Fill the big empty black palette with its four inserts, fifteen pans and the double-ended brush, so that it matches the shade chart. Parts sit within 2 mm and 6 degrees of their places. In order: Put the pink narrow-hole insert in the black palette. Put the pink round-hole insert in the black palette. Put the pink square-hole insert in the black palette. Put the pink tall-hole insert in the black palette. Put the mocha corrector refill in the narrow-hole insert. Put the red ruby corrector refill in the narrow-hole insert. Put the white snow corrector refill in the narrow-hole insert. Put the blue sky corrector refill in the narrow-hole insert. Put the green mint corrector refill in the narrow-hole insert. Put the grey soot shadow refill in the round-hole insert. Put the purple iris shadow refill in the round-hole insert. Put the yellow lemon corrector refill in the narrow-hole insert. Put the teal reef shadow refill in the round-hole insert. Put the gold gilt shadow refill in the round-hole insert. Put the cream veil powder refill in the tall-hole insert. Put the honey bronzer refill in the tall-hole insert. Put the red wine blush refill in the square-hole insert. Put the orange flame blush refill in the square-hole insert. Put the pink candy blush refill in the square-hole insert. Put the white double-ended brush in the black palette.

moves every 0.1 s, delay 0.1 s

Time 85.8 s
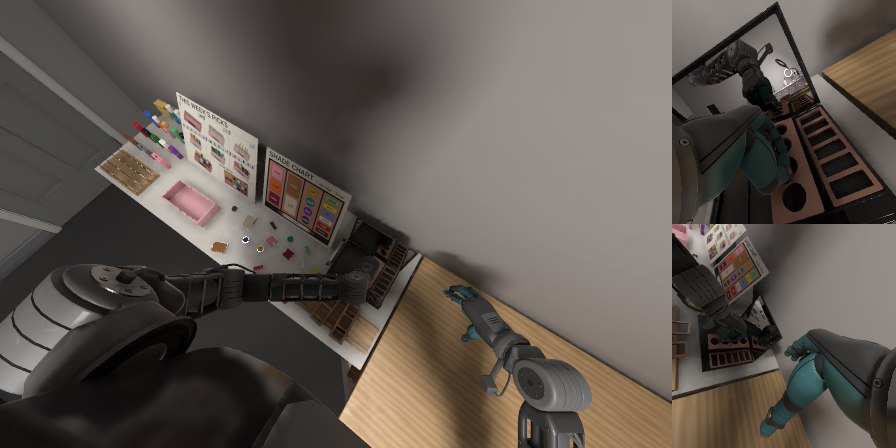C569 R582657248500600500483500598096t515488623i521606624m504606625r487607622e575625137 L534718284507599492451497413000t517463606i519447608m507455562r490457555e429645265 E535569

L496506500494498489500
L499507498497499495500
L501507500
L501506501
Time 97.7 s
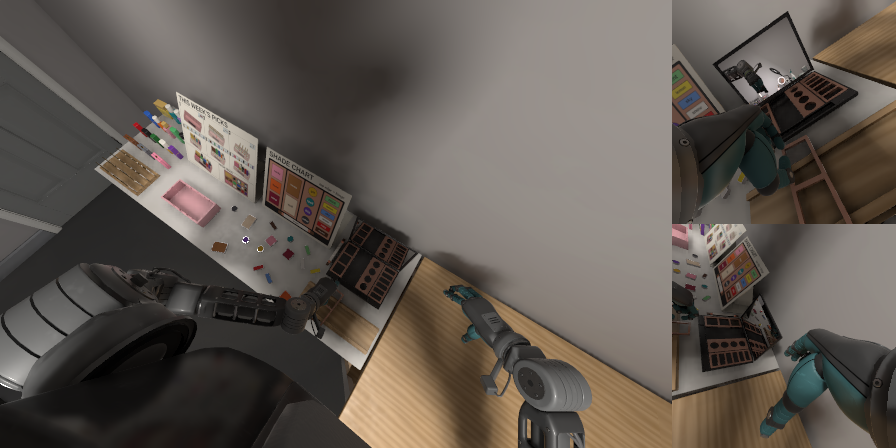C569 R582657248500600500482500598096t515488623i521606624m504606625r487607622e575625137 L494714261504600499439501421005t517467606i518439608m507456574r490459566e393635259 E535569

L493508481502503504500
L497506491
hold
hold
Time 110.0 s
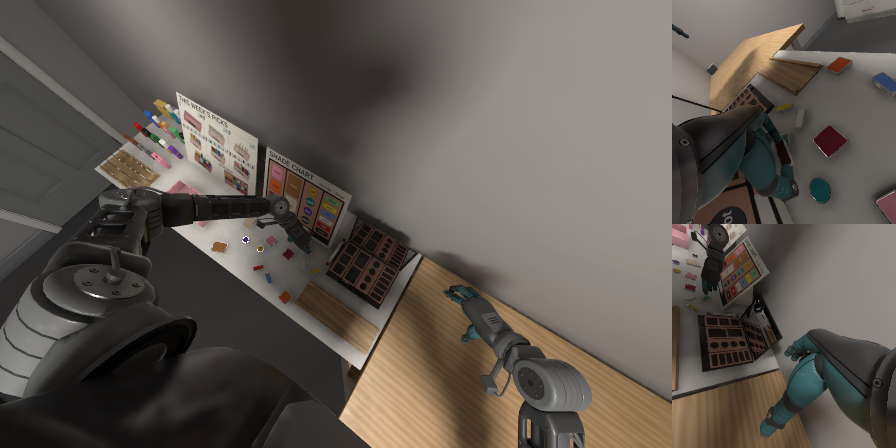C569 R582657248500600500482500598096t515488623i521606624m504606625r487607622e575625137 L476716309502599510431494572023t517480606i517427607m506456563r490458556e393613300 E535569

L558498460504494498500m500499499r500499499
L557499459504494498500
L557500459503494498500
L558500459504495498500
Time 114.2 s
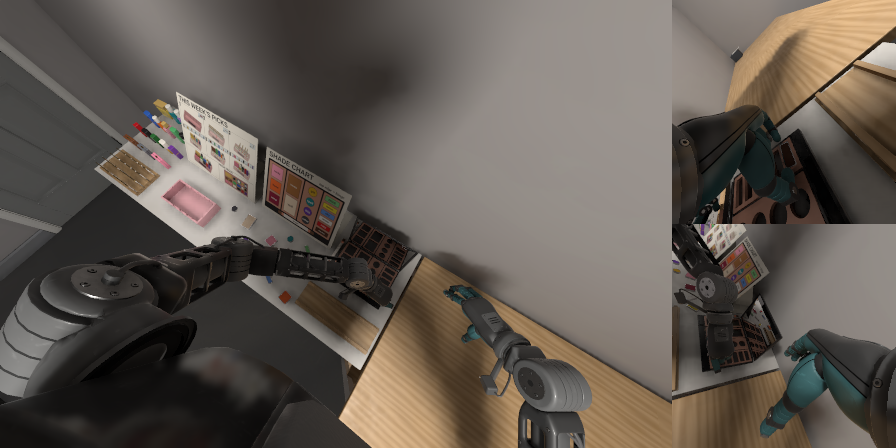C569 R582657248500600500482500598096t515488623i521606624m504606625r487607622e575625137 L539720264505599509417499556029t516484607i516423607m506456568r490459561e435639282 E535569

Lt500499500m500500506r500501504
L500500500498500502500t499501501i499498501r500500503
L500501500493500505500m500500503
L500503501491500505500
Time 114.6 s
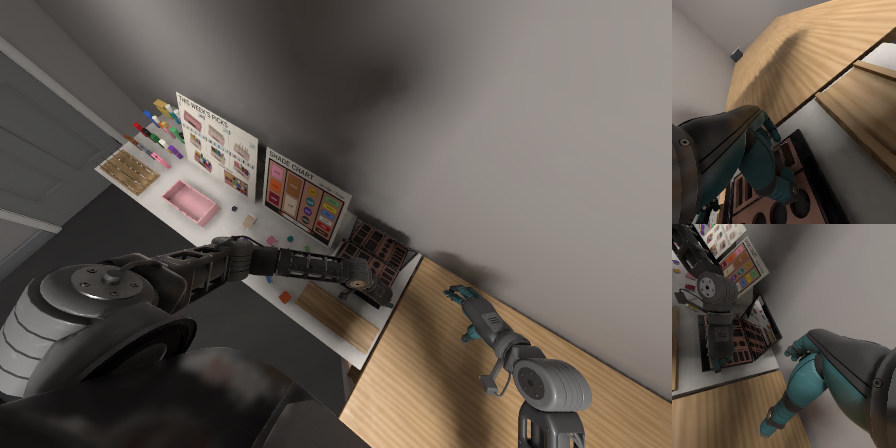C569 R582657248500600500482500598096t515488623i521606624m504606625r487607622e575625137 L539720264504600507417499556029t516484607i516422608m506457573r490460565e437639283 E535569

L500505501494500503500t500501500
L499506500
L500504499
L500502500
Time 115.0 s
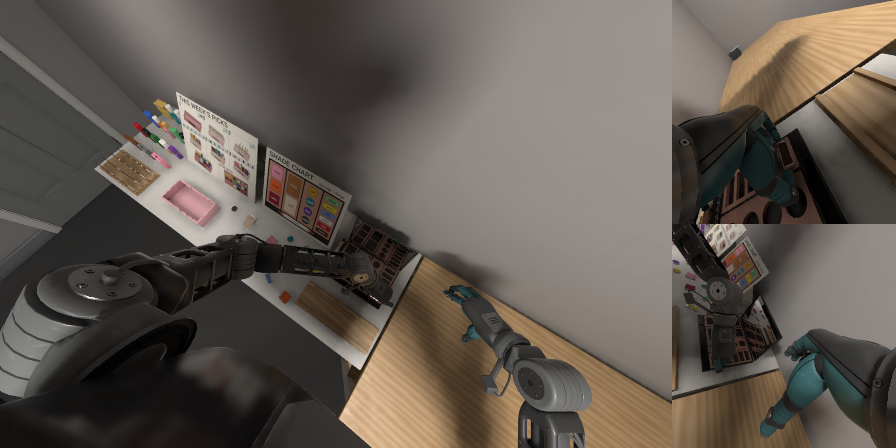C569 R582657248500600500482500598096t515488623i521606624m504606625r487607622e575625137 L539722264500600500417500556031t516485607i516421608m506457574r490460566e439639283 E535569

L500502500
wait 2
Lt501495499i501504500
hold
Lt501497500
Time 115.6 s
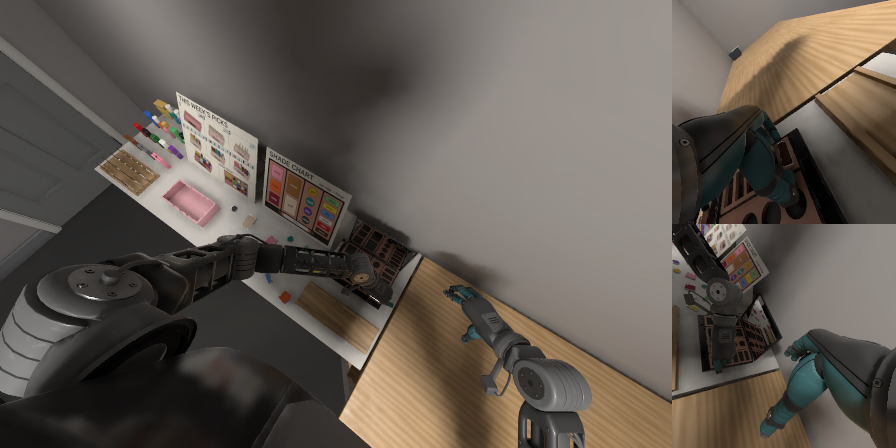C569 R582657248500600500483500598096t515488623i521606624m504606625r487607622e575625137 L539722264500600500417500556029t516484607i516423608m506457574r490460566e439639283 E535569

Lt500501500i500505500
Li500505500
Lt500498499i499500500
L499501500t500495499i500501499m500500499r500500499
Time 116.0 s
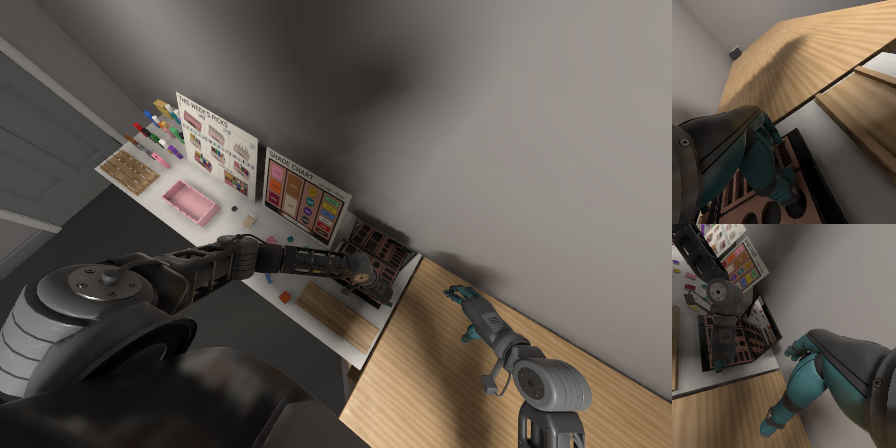C569 R582657248500600500483500598096t515488623i521606624m504606625r487607622e575625137 L539722264500600500417500556028t516484607i517427608m506457574r490460566e439639283 E535569

Lt500493499i500502499m500500497r500500497
Li501504499
Li501505499m500500497r500500497
L501500499t501494498i501506498m500500497r500500497
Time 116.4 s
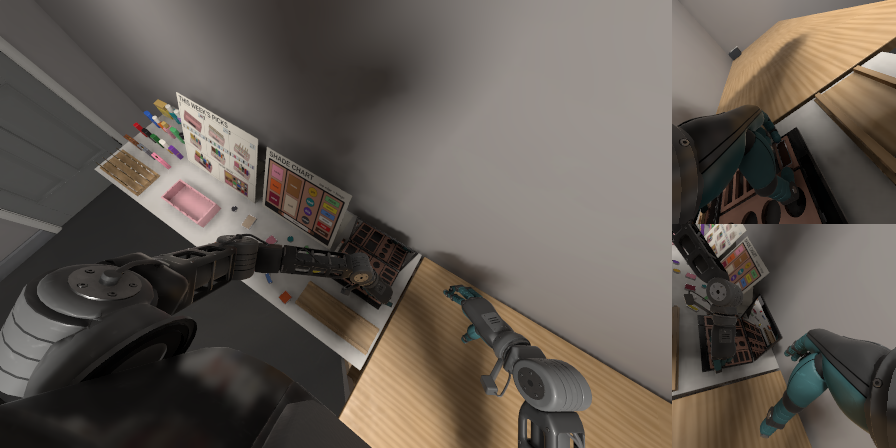C569 R582657248500600500482500598096t515488623i521606624m504606625r487607622e575625137 L539722264500600500417500556027t516483607i517426607m506457571r490459563e439639283 E535569

L501501498
Lt501493498i501507498m500500497r500499497
L501502498t500493498m500500497r500499497
Lt500496499i500504499m500500499r500500499
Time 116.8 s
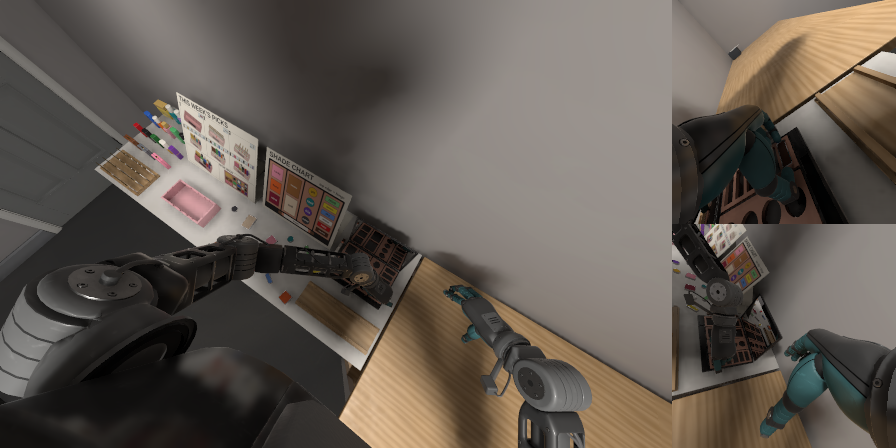C569 R582657248500600500482500598096t515488623i521606624m504606625r487607622e575625137 L539722264499600500417499556027t516482607i517426607m506456567r490459559e439639283 E535569

Lt500500501i500500501m500500502r500501502
L501499498t500502500i500498500
L501493499t499501500
L501491499
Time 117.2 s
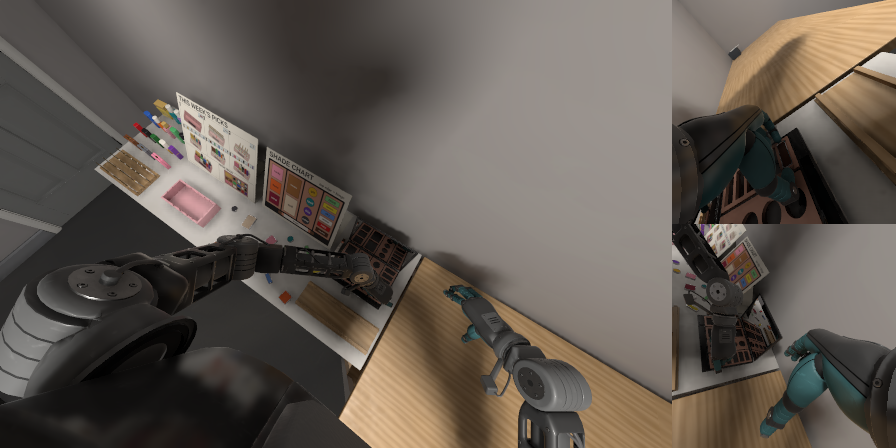C569 R582657247500600500483500598096t515488623i521606624m504606625r487607622e575625137 L539721264499600500417500556029t516484607i517424607m506456569r490460561e439639283 E535569

L501493501t500499500m500500502r500500502
Lm500500503r500500503
Lm500500504r500500504
Lt500500499
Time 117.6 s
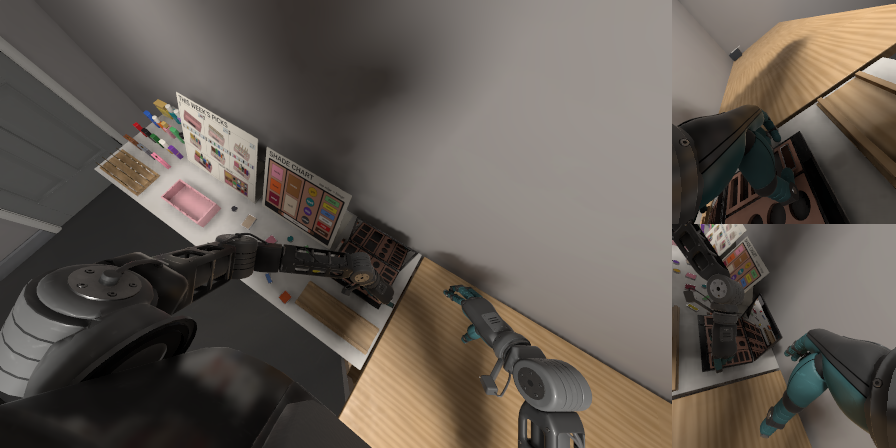C569 R582657248500600500482500598096t515488623i521606624m504606625r487607622e575625137 L539719264500600500417500556028t516483607i517424607m506457573r490460564e438638284 E535569

L497499501t500501500i499498500m500500502
L486497503500497500500
L470495507500494500500t500501500r500500501
L452494511500490500500
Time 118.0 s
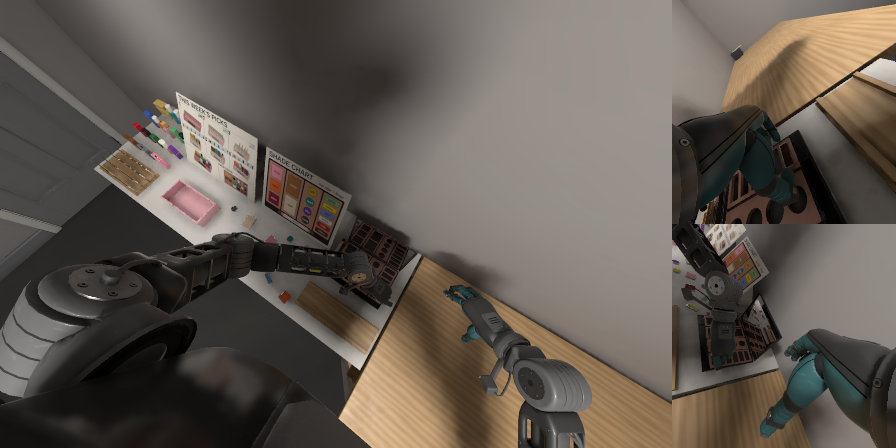C569 R582657248500600500482500598096t515488623i521606624m504606625r487607622e575625137 L534718265500600500415500553030t516484607i516422607m506457574r490460565e432638284 E535569

L439494515500487500500
L433495516500485500500
L432497517500485500500
L433498517500485500500
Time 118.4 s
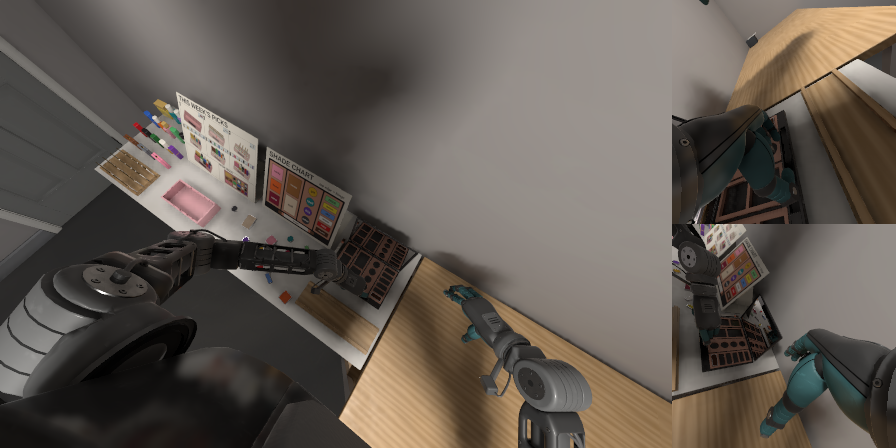C569 R582657248500600500482500598096t515488623i521606624m504606625r487607622e575625137 L509716272500600500407500536030t516484607i516422607m506457574r490460566e405632284 E535569

L432499517500486500500
L431500516500486500500
L432501516500486500500
L432503517500485500500
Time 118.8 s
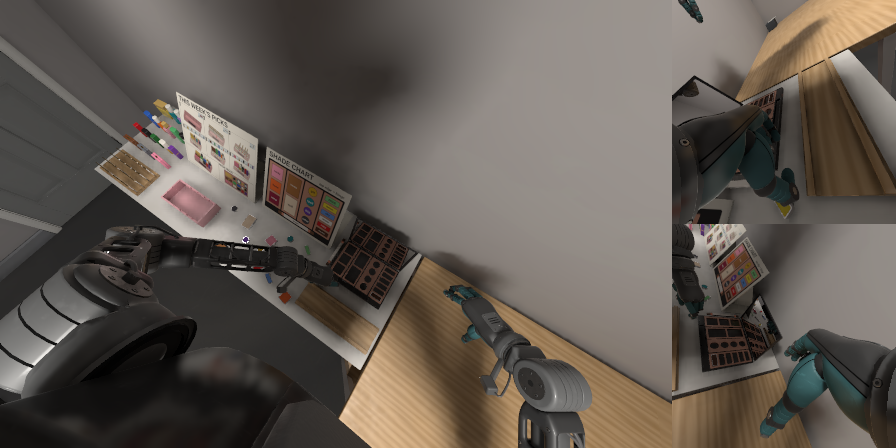C569 R582657248500600500482500598096t515488623i521606624m504606625r487607622e575625137 L478716279500600500401500514030t516484607i516422607m506457574r490460566e383619283 E535569

L433503517500485500500
L432504517500485500500
L432504516500486500500
L432506516500486501500
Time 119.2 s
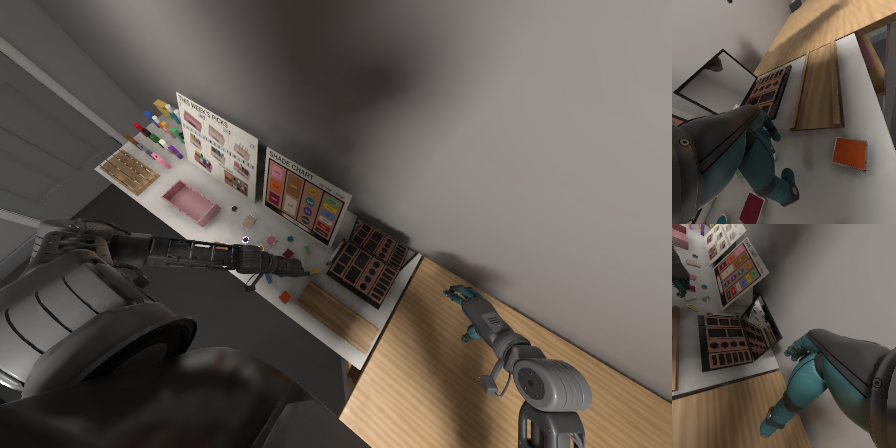C569 R582657248500600500482500598096t515488623i521606624m504606625r487607622e575625137 L451717286500600500400500494030t516484607i516422607m506457574r490460566e369603280 E535569

L434507516500486501500
L441508515500487500500
L450509513500489500500
L464508510501492500500
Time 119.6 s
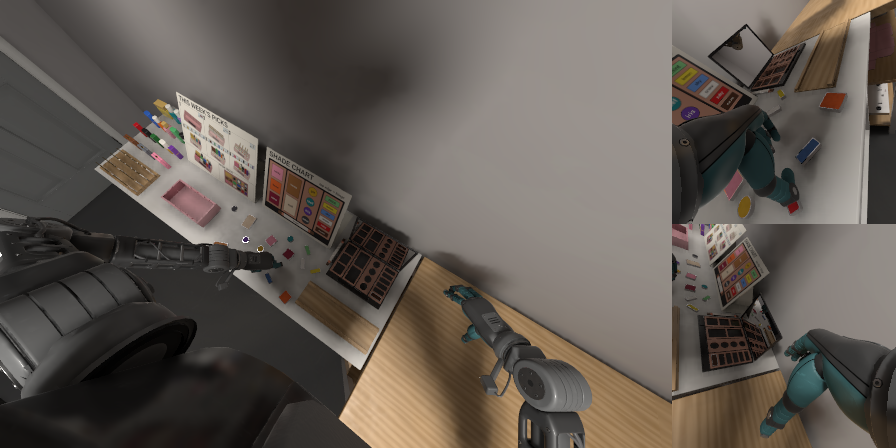C569 R582657248500600500483500598096t515488623i521606624m504606625r487607622e575625137 L429720291500600500403500477030t516484607i516422607m506457574r490460566e363594276 E535569

L476506506500494501500
L488504502
hold
hold
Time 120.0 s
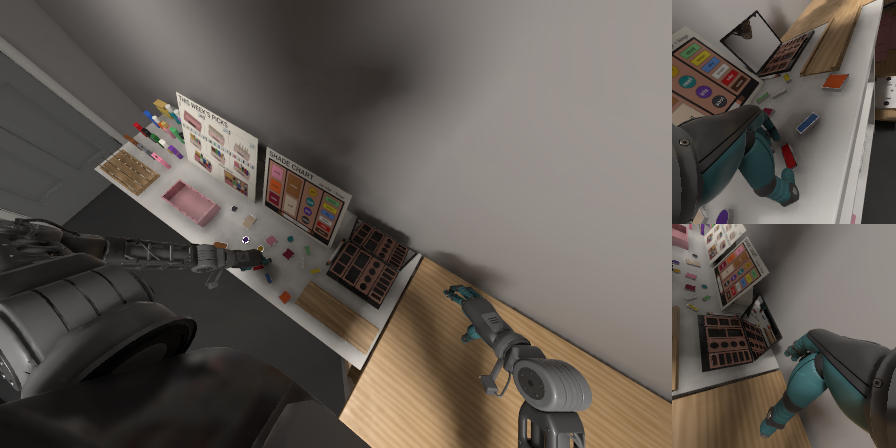C569 R582657248500600500482500598096t515488623i521606624m504606625r487607622e575625137 L424721292500600500403500474030t516484607i516422607m506457574r490460566e362593275 E535569

hold
L500500500
L500502500
L500506499
L500509499
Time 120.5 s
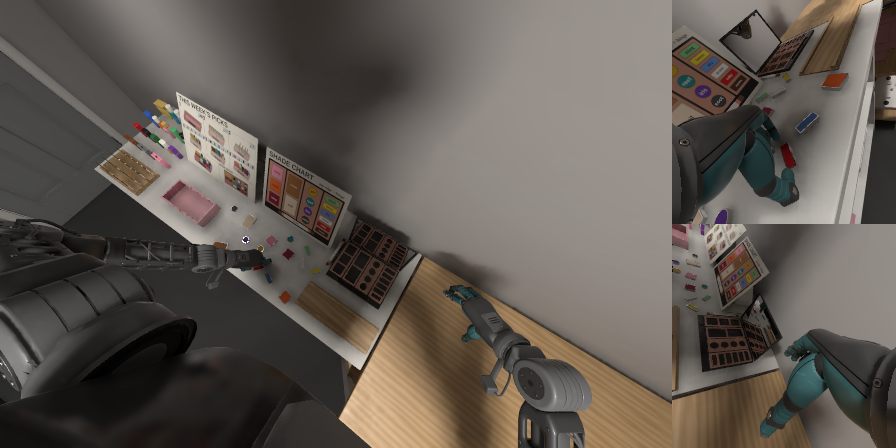C569 R582657248500600500482500598096t515488623i521606624m504606625r487607622e575625137 L424722292499600500403499474030t516484607i516422607m506457574r490460566e363594275 E535569

L501507500
L501504500t501495499i501505500
hold
Li501505500
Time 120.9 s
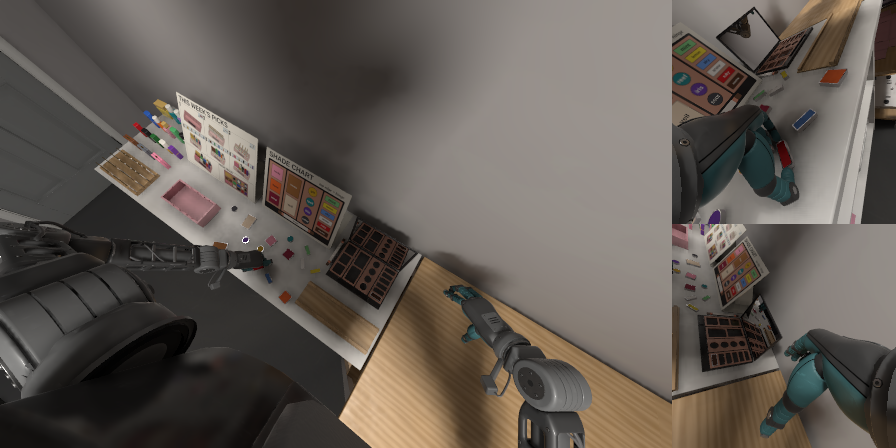C569 R582657248500600500482500598096t515488623i521606624m504606625r487607622e575625137 L425724292499600500403499474024t517480606i517425607m506457574r490460566e363596275 E535569

Lt500498500
Lt499500500r500500499
Lt499497500i500504499m500500497r500500497
Lt500495499i500506498
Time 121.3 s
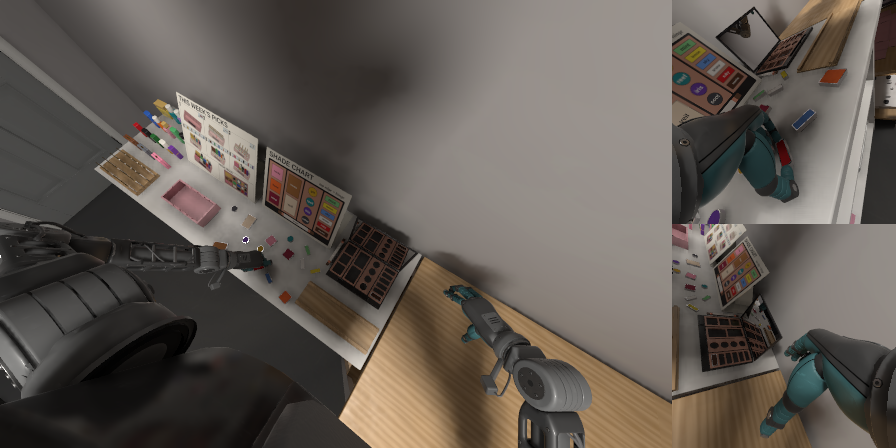C569 R582657248500600500482500598096t515488623i521606624m504606625r487607622e575625137 L425724292500600500403499474024t516481606i517426608m506457573r490460565e363596275 E535569

Lm500500497r500500497
L500497500t501493498i501506498m500500497r500500497
L500491500m500500497
L507488499501502500500i501506499m500500497r500500497
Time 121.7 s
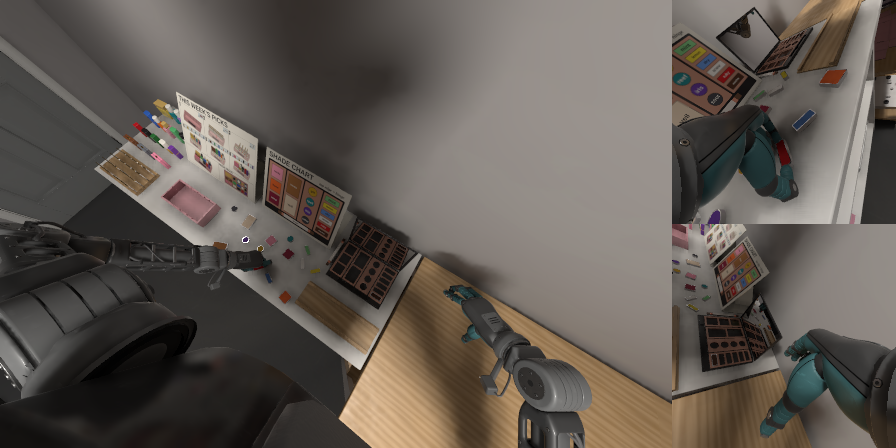C569 R582657248500600500482500598096t515488623i521606624m504606625r487607622e575625137 L425723292500600500403499474023t516480606i517427607m506456569r490460561e363595275 E535569

L520489496502504500500m500500497r500499497
L538491493503508500500
L553491489503511500500t501494499i501507498m500500497r500499497
L563491489504513501500
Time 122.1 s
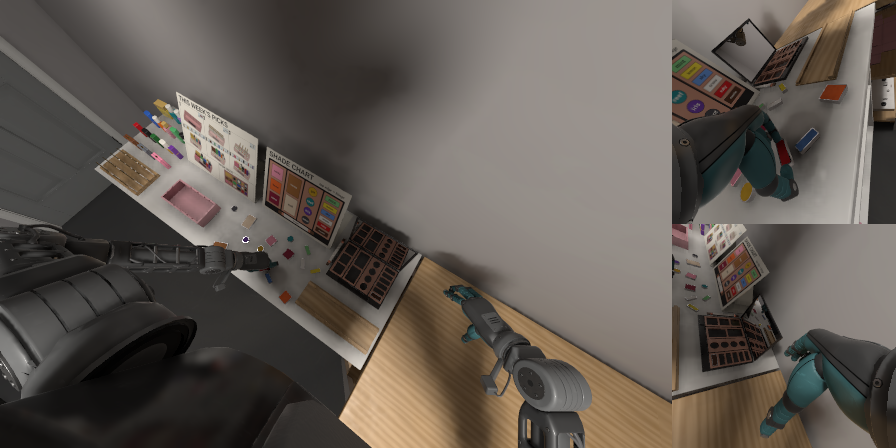C569 R582657248500600500483500598096t515488623i521606624m504606625r487607622e575625137 L441718289499600504401500486023t517479606i517427607m506456565r490458557e363598273 E535569

L566492487504514501500e516533496
L566494487504514501500m500499498r500499499e521536497
L566495486504514500500e526538499
L567496487505514500500e531539501
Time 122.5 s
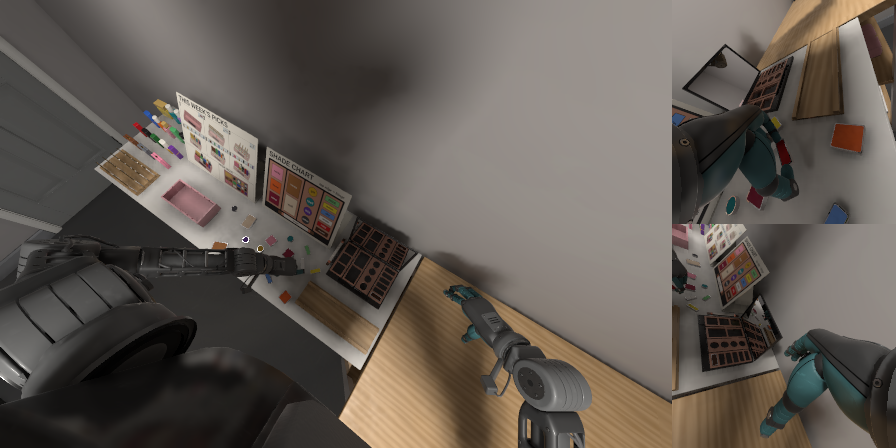C569 R582657248500600500483500598096t515488623i521606624m504606625r487607622e575624137 L464716285499600509400499502023t517479606i517427607m506456563r490458556e371611272 E535569

L566497487504514501500
L566498487504513501500
L565498487504513501500
L565499486504514500500
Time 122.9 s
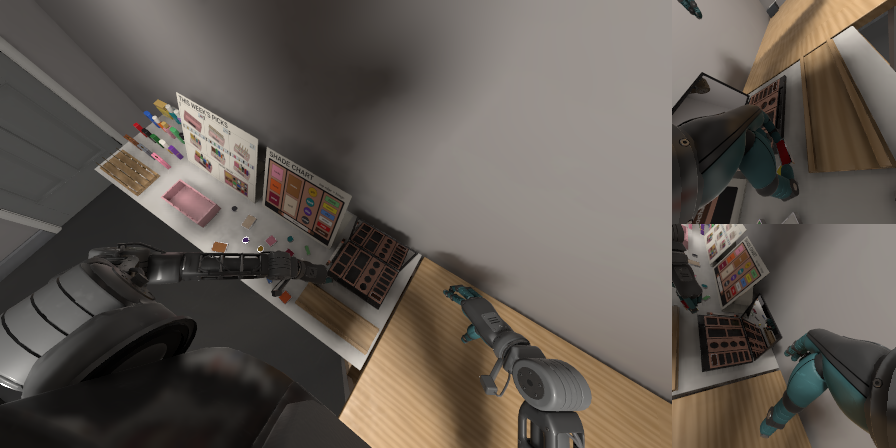C569 R582657247500600500483500598096t515488623i521606624m504606625r487607622e575625137 L493716279500599516403496523023t517479606i517427607m506455563r490457556e387627272 E535569

L565500487504514501500
L566501487504514501500
L566502486504514501500
L563503488504513500500
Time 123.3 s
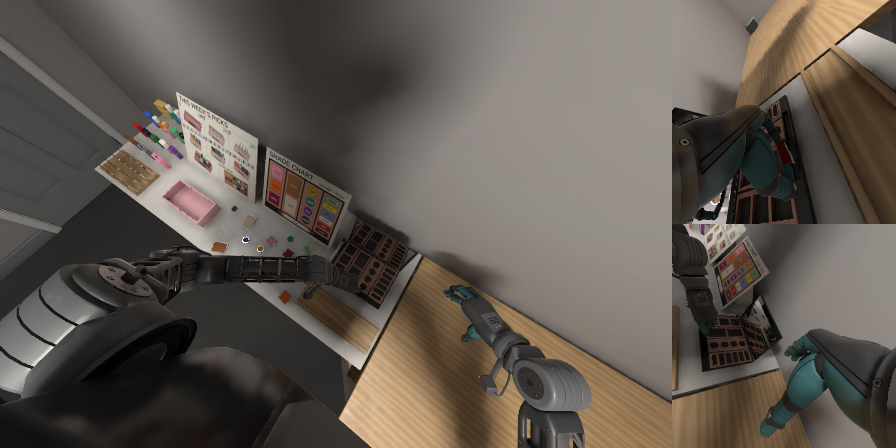C569 R582657248500600500483500598096t515488623i521606624m504606625r487607622e575625137 L520716274502598522409493541023t517479606i517427607m506455563r490457556e410638275 E535569

L557503489504511500500
L548504490503510500500
L539505492503508500500
L528505495502506500500
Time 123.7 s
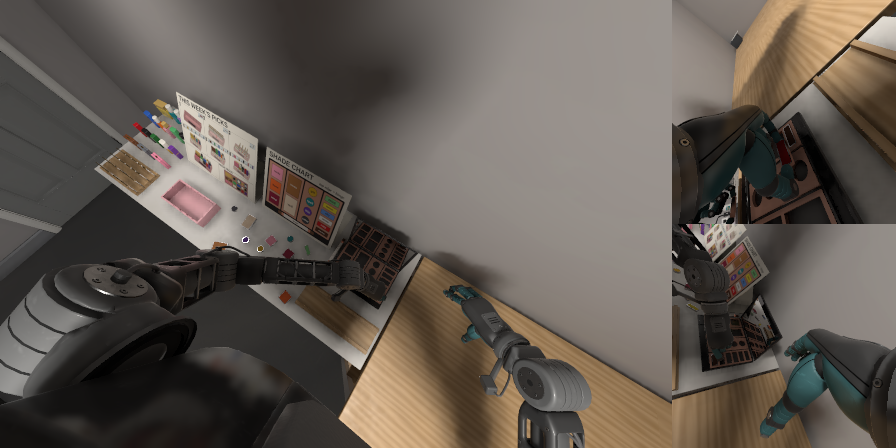C569 R582657248500600500483500598096t515488623i521606624m504606625r487607622e575625137 L537718271505597525415491551023t517479606i517427607m506455563r490457556e430642276 E535569

L519504496501504500500
L510502498
L504501499500501500500
hold
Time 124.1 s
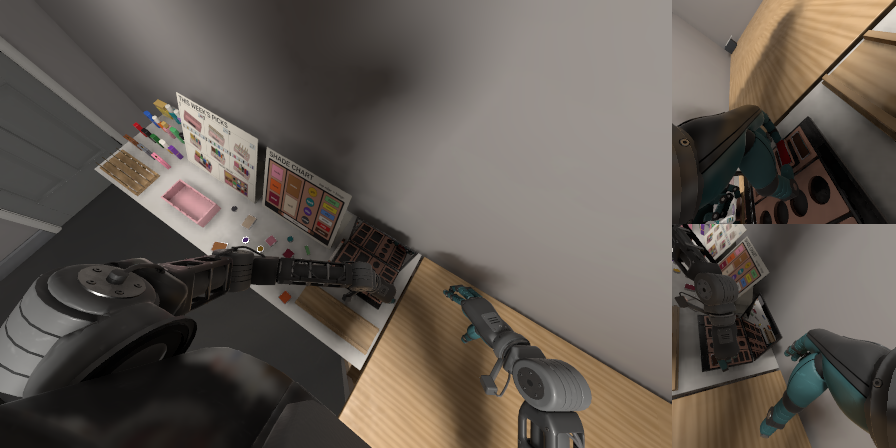C569 R582657248500600500482500598096t515488623i521606624m504606625r487607622e575625137 L542719270506596526417490554023t517479606i517427607m506455563r490457556e436642276 E535569

L500500500
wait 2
L500503501499500501500
L501506502498501502500
L501506501498501502500
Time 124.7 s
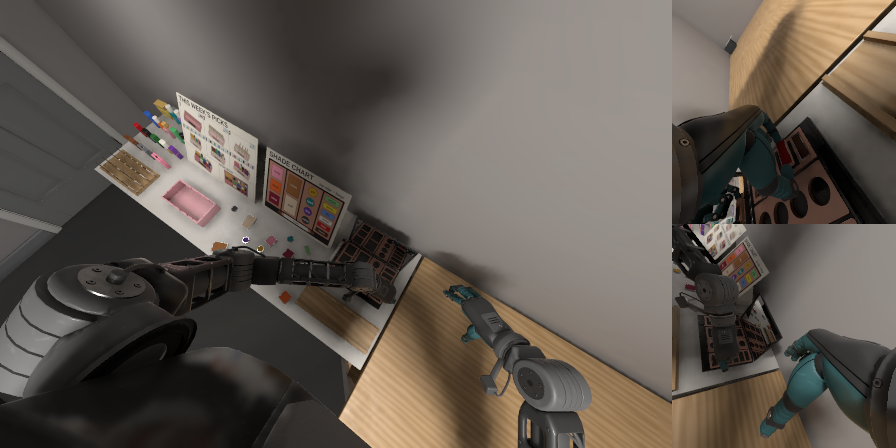C569 R582657248500600500483500598096t515488623i521606624m504606625r487607622e575625137 L542720270505597524417490555023t517479606i517427607m506455563r490457556e437642276 E535569

L501504500
L501503499
L502502499499500499500
L501501500497500496500
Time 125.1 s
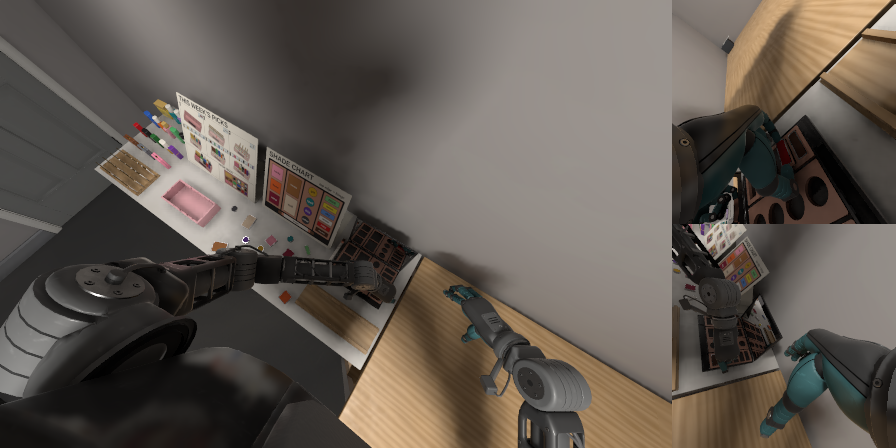C569 R582657248500600500482500598096t515488623i521606624m504606625r487607622e575625137 L543721270504597523417490556023t517480607i517427607m506455563r490457556e439642276 E535569

L499502500495501493500
L498502499
L498502498498501498500
L499502499494500503500
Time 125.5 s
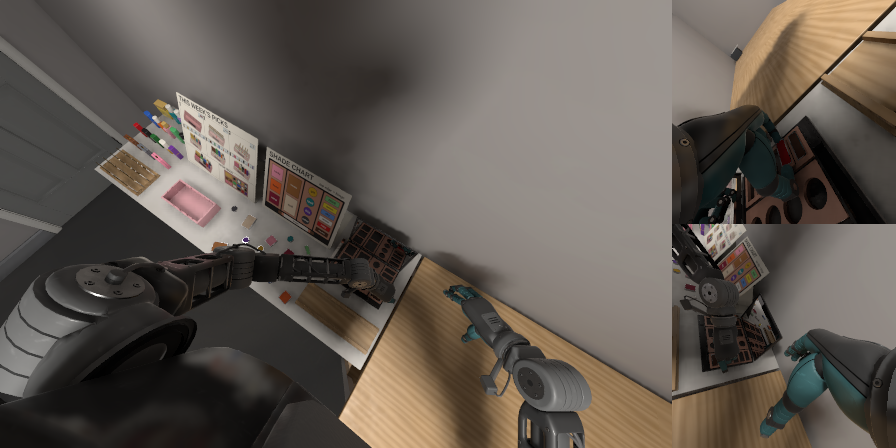C569 R582657248500600500482500598096t515488623i521606624m504606625r487607622e575625137 L543722269511598518418498557023t517480607i517428607m506455563r490457556e436641277 E535569

L500503501490500507500t500495499i501505499
L500503501492500506500t500498500i500502500
L499502500496500503500t500501500i500499500
Lt499503500i499497501
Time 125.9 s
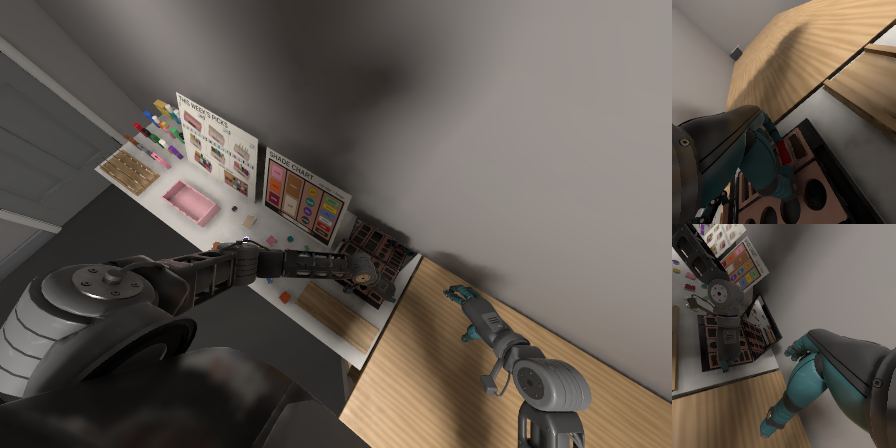C569 R582657248500600500482500598096t515488623i521606624m504606625r487607622e575625137 L543722269505599509418499557024t517480607i517427607m506455563r490457556e439640279 E535569

Lt499504500i500496500
Lt499503500
L500501500t500502500
L500496500i500498501
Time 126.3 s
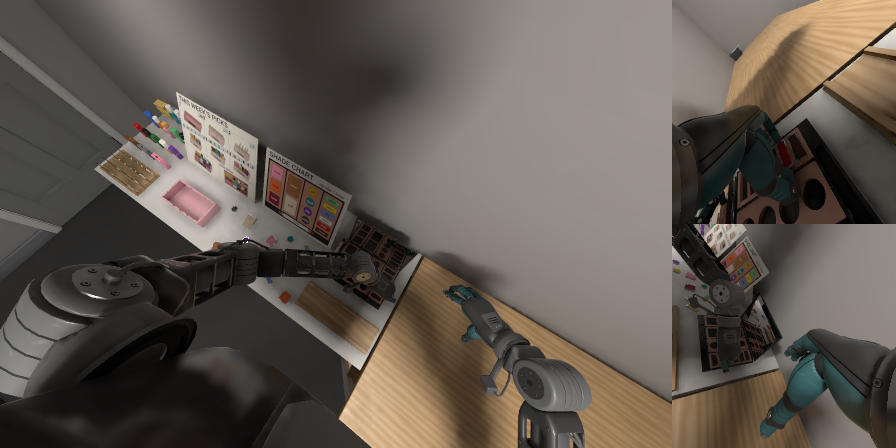C569 R582657248500600500483500598096t515488623i521606624m504606625r487607622e575625137 L543722269505600508418499557028t516483607i517424606m506455563r490457556e440640279 E535569

L499492500t501501500i499499501
L500492500m500501502r500501502
Lm500501506r500501505
Lt500499500m500502507r500501505
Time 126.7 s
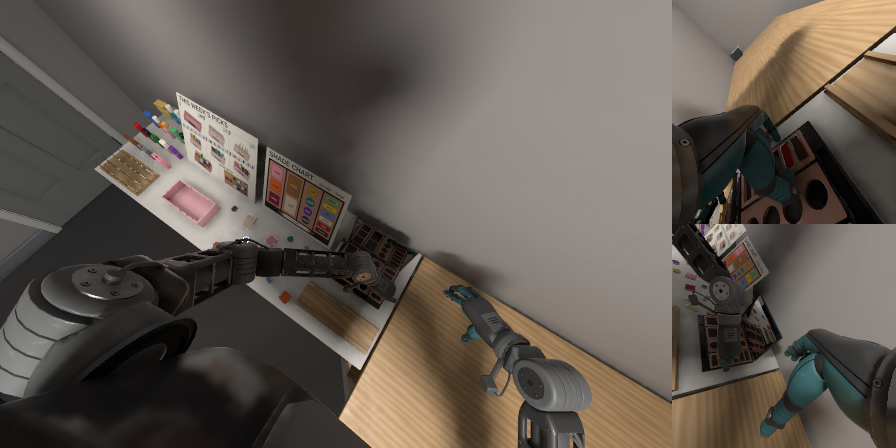C569 R582657248500600500482500598096t515488623i521606624m504606625r487607622e575625137 L542720269504600508418499557029t517484607i516423607m506456564r490458557e439640280 E535569

Lm500501507r500501506
Lm500500505r500501505
L494498502500495500500t500501500i500499500m500499504
L485495505500486500500r500500502
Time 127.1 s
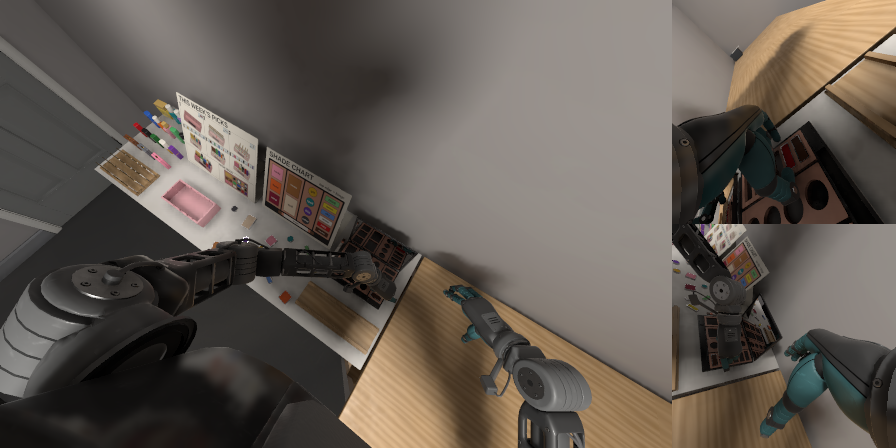C569 R582657248500600500482500598096t515488623i521606624m504606625r487607622e575625137 L542720269504600509417499555028t516483607i516423607m506457573r490460565e438640280 E535569

L471494510499476499500e457507480
L460493514498466499500t499501500e445508465
L452494516498460499500
L450495517498457499500
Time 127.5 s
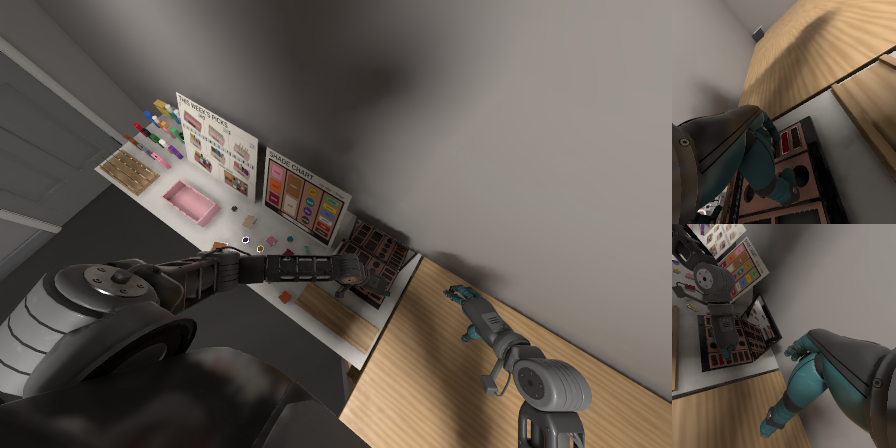C569 R582657248500600500482500598096t515488623i521606624m504606625r487607622e575625137 L528717274502600507401500516030t516484607i516422607m506457574r490459565e418643268 E535569

L450497518499457498500
L450499519499457499500
L449501519499457499500
L449502519499457499500r500500501e490488429
